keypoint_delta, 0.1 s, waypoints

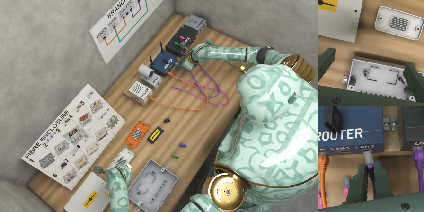R -25 1249 863, -53 80 26, 44 0 90, 12. L -298 1146 233, -22 96 16, 59 0 81, 110. Base. Camera 1303, -10 89 44, 99 11 0

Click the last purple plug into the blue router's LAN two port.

R501501502504499509493499488 L500501499 B500500500
